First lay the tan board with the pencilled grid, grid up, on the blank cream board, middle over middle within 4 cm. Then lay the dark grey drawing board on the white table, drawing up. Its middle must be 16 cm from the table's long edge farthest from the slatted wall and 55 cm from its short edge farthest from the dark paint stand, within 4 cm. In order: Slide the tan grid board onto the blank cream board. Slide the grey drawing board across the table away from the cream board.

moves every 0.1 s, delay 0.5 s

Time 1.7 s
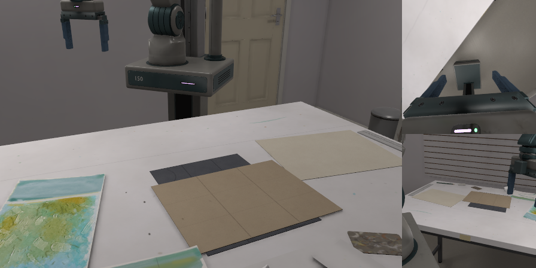C521 R418542511500600501406500533110e453436577

hold
R503501497
R508502492500499500500
R518504484499497500500
R527506475498496500500
R535508467498494500500
R540510462498493500500
R543512460497492500500
R543513461497492500500
R543514461496491499500
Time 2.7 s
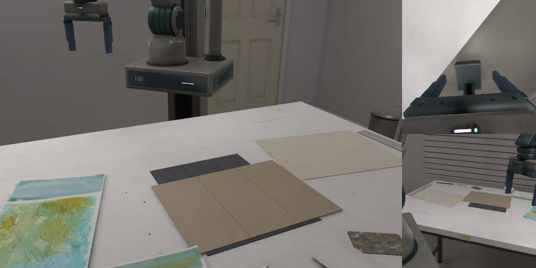C521 R423543507500600500405500531110e453437576

R542515460496490499500
R542516460496490500500
R542516461496490500500
R542517461496490500500
R541518461495489499500
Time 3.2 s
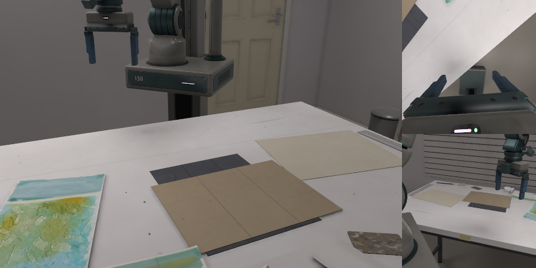C521 R444549489500600496402501519110e456440565

R542519461495488499500
R542519462495488500500
R541520462496489500500
R541521462495489500500
R540522462495488500500
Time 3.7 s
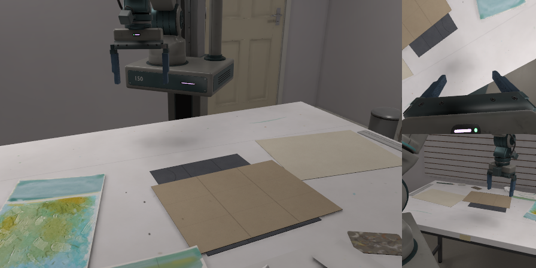C521 R467558468503599490400503499110e462450547

R540523462495488500500
R539524463495488500500
R539526463495488499500
R538527465495489499500
R535528467496490500500
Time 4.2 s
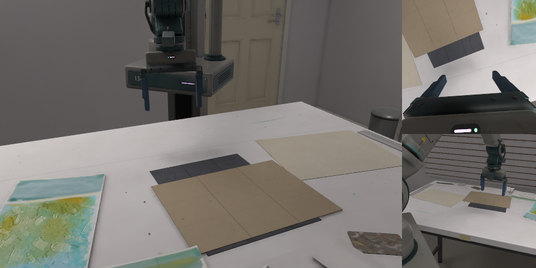C521 R489568450506598483402502478110e469463533

R530528472497492500500
R522526478
R513522486
R507516493499500500500
R503510497
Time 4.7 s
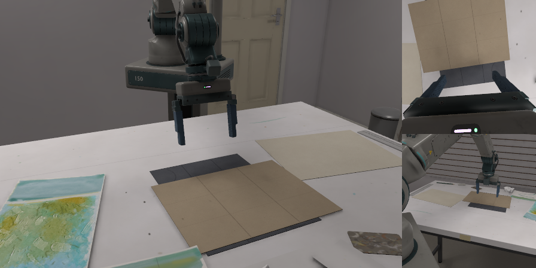C521 R507580434510597478408501461110e476479522

hold
hold
hold
hold
R500501500
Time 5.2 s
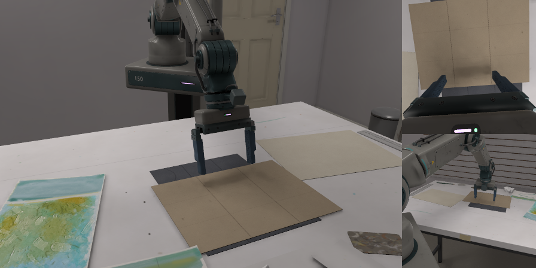C521 R516592426511597477410500456110e482496515

R500503500
R500505500
R500506500
R500506500
R500506501
R500506501
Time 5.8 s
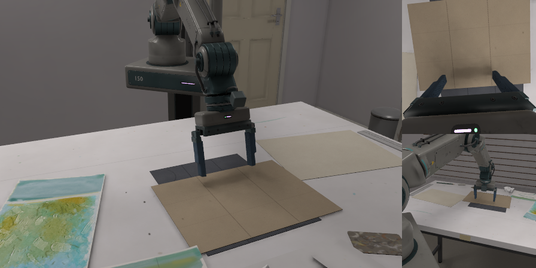C521 R516592426511597477410500456110e482496514

R500506500
R500506500
R499506500
R500500500
hold
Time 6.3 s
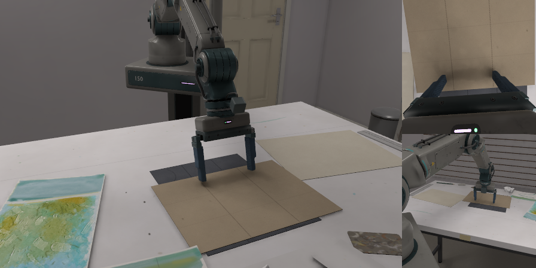C521 R516596426511597477410500456110e483498514

R500500500
hold
hold
hold
R501500502
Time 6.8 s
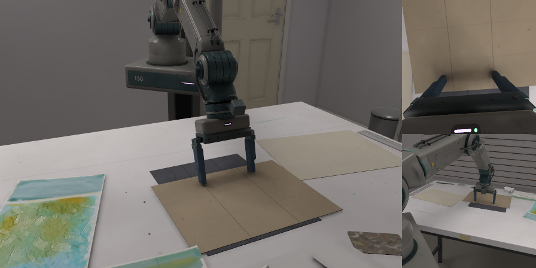C521 R516596426511597477410500456110e483499514

R505501506
R513501512
R522501519
R530501525
R534501530
R535501531
R535502532
R535502531
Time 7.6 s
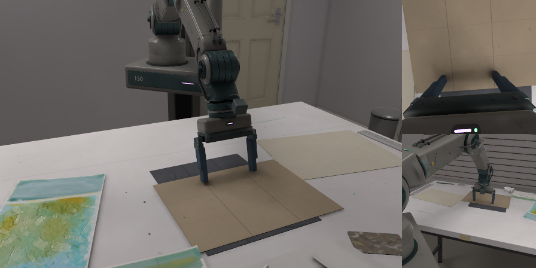C521 R519596429511597477410500456110e485496515

R536502531
R536501532
R536502532
R535502532
R536501531
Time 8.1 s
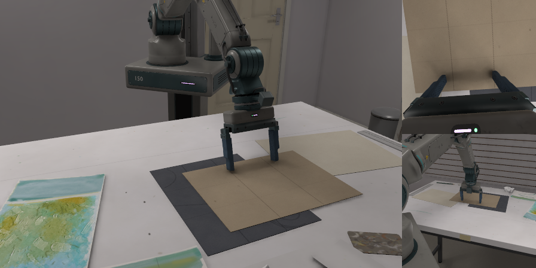C521 R534596444511597477410500456110e496487522

R536501531
R536502532
R536501532
R535501531
R533501529
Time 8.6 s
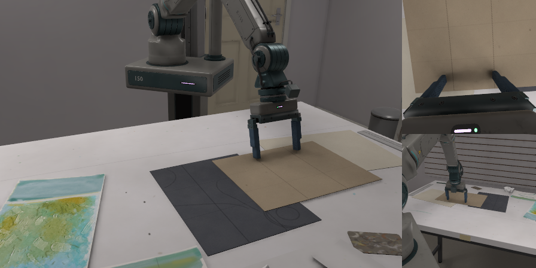C521 R551596460511597477410500456110e507482530

R528501525
R523501520
R516501514
R510501508
hold
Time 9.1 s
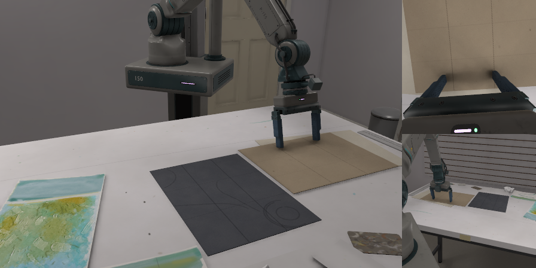C521 R568596475511597477410500456110e519480540

hold
R500501500
hold
hold
R498497498
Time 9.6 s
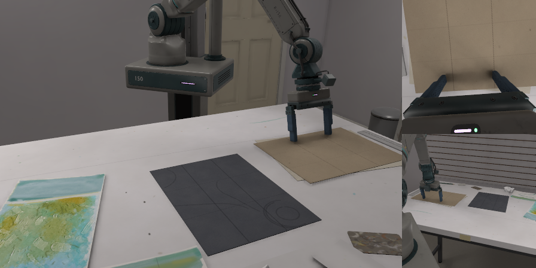C521 R576596483511597477410500456110e524480544

R496491496
R489485488499500499500
R481482480
R472484469498500499500
R466486463497500499500
R463489459496500498500
R461490458495500498500
R461494457495500498500
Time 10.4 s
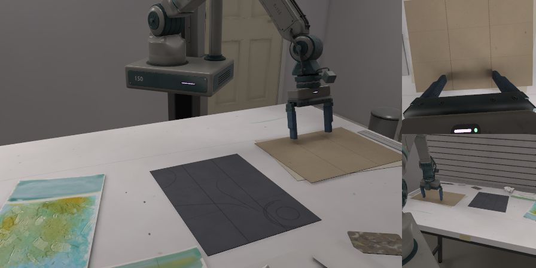C521 R574592480511596476410500456110e520477543

R461496457496500498500
R460498457496500498500
R460498458496500498500
R461501458495500498500
R462502458495500498500
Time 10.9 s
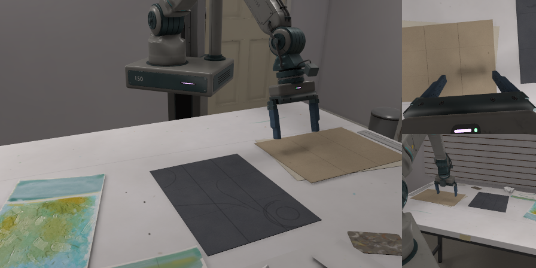C521 R559587463514595471410500456110e510476536

R461504457495500498500
R461505458496500498500
R462508460496500498500
R465511463
R471513470498500499500
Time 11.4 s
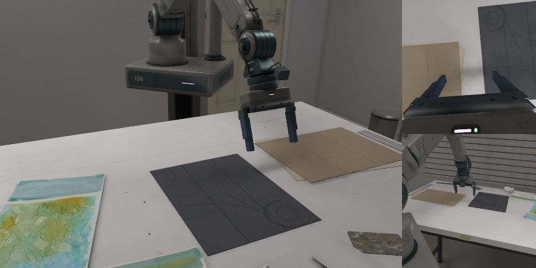C521 R539586439518592464410500456110e493482524

R478515477
R487514486
R493512493499501500500
hold
R500502500
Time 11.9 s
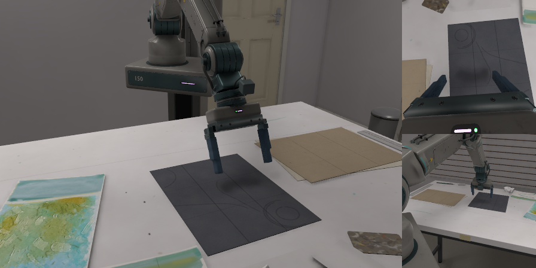C521 R521590419520589459410500456110e480496514

R500500500
hold
hold
R500501500
R500502500
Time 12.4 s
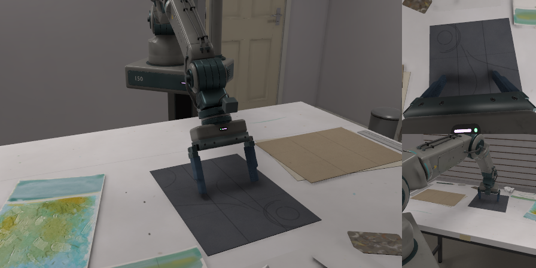C521 R516595413520588458410500456110e478502512

R499503502
R497503506501500500500
R495503512502500501500
R491503520504499502500
R488503529505499503500
R484503537507500503500
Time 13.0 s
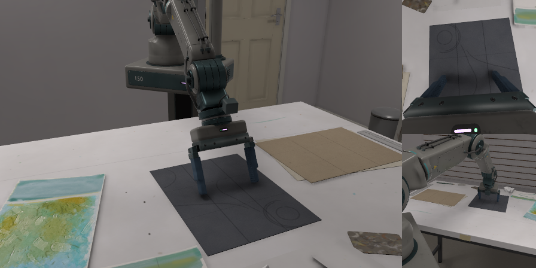C521 R516596413520588458410500457110e479502512

R482502542507500504500
R482501544508500504500
R482499545508500504500
R481498544509500504500
R481497544508500504500
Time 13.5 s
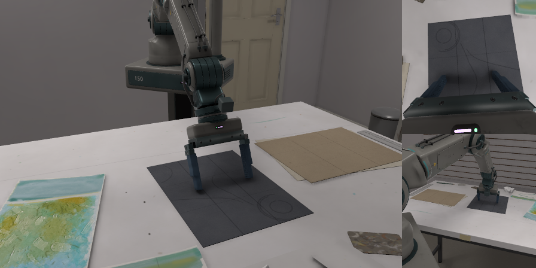C521 R512596422519591462410500456110e476493515

R482499544508500503500
R482501544508500503500
R482503544508500504500
R481503544508500504500
R482503544508500504500
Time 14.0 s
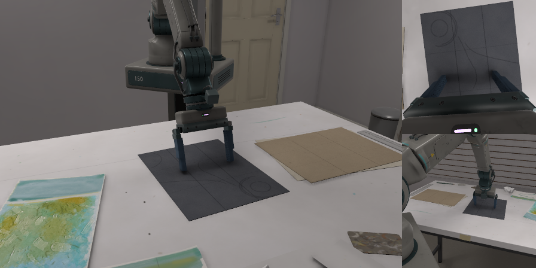C521 R504596441513595473410500456110e474481520

R482503541507500503500
R485503536507500503500
R489501527505500502500
R493497517504500502500
R496496509
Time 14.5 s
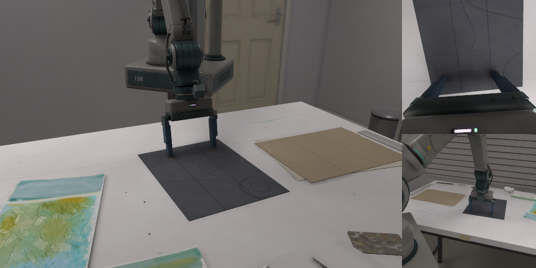C521 R493596465506599486410500456110e471469527

hold
hold
hold
R502495496
R503491491
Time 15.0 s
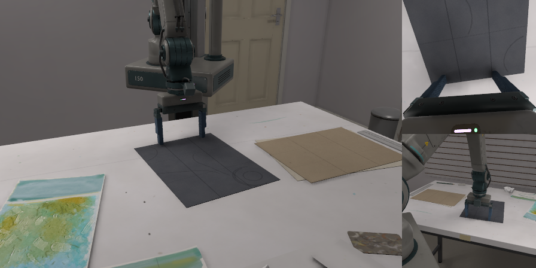C521 R487596479503600495410500457110e469465531

R508489480500499500500
R512491469500498500500
R517493456500497500500
R519497449500497500500
R520500447500497500500
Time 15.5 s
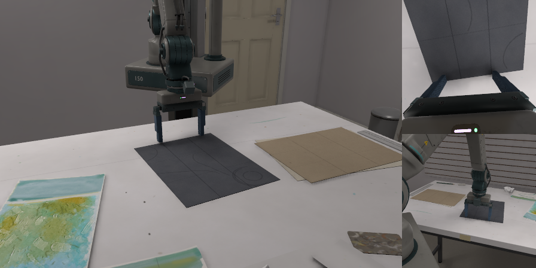C521 R487595478502600495410500457110e470464531

R519504449500497500500
R516507457
R512510466499498500500
R508510479
R505509488
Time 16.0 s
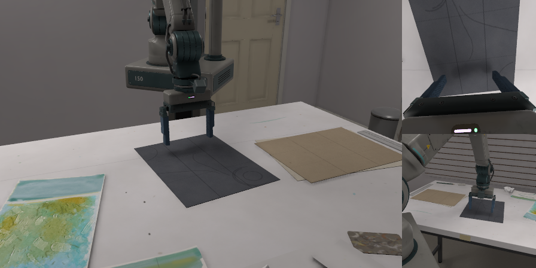C521 R495591459502600496412500453110e473475523

hold
R500502498
hold
hold
R500501501
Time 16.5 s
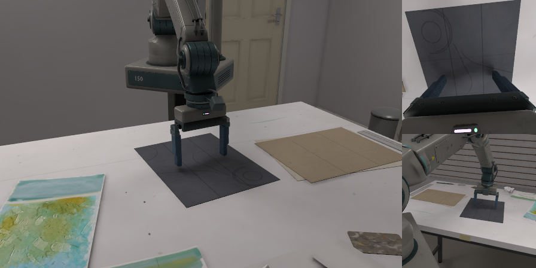C521 R502595442502600496413500450110e477490516

R500502501
R499503502
R498503504
R495503510501501500500
R491503517
R488502525500501500500
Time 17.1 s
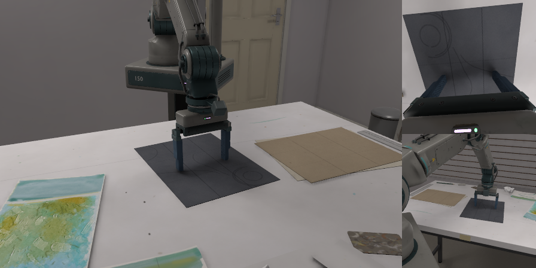C521 R502597442502600495413500450110e477491516

R485502531500502500500
R483502536
R482503538501502501500
R481503539501502501500
R481503538501502501500
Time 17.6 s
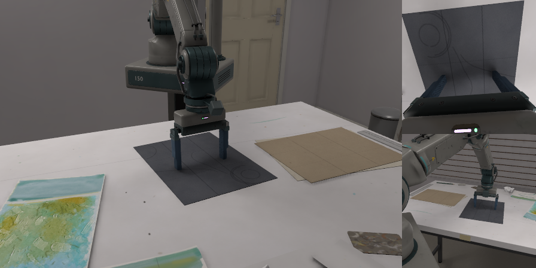C521 R500597445503600495413500451110e476488517

R483502535500502500500
R485502530500502500500
R489502523
R493503516501501501500
R496502509
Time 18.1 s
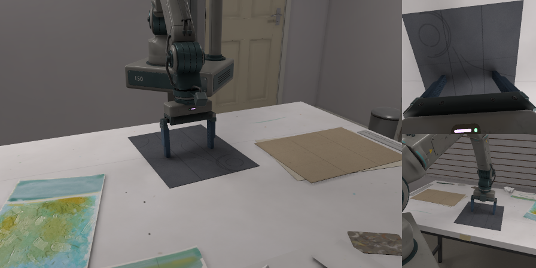C521 R492597461503600495411500454110e471475523

R497502505
hold
hold
hold
R499495501
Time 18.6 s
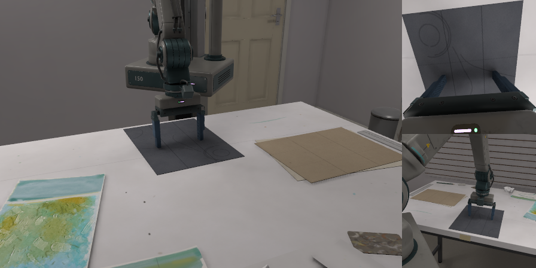C521 R486597474503600495410500456110e468468529

R499484501
R500467500
R500453500501500500500
R500446501502500501500
R500447501502500501500
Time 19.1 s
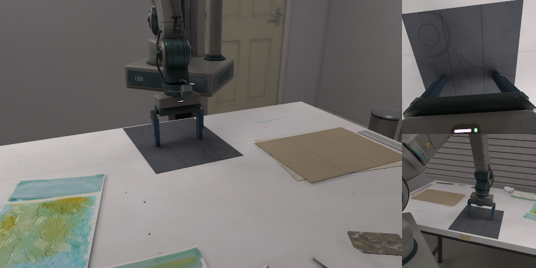C521 R485596475502600495410500457110e468467529

R501459500
R500473500501500500500
R499487500
R499495500501500500500
R500500500
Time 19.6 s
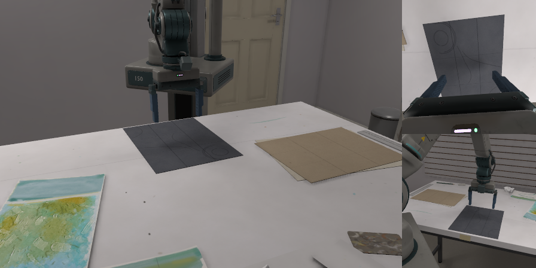C521 R485575475501600497410500457110e467456540

hold
hold
hold
hold
hold
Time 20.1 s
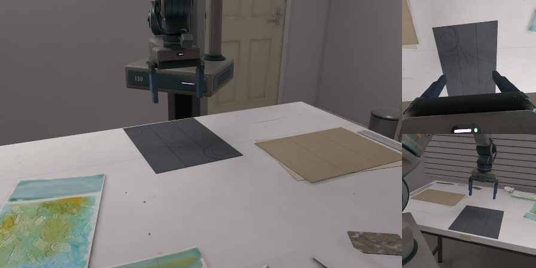C521 R485567475501600498410500456110e466453543

hold
hold
hold
hold
hold
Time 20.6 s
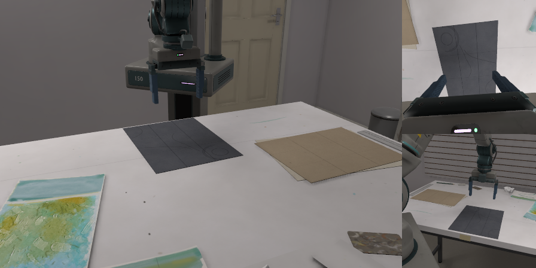C521 R485567475501600498410500456110e466453543

hold
hold
hold
hold
hold
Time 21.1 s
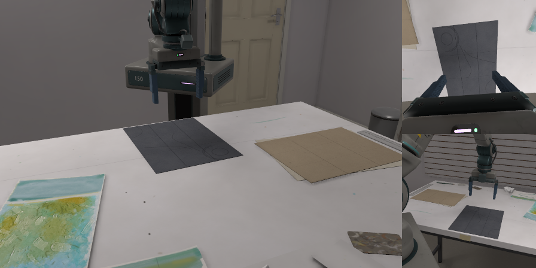C521 R485567475501600498410500456110e466453543

done
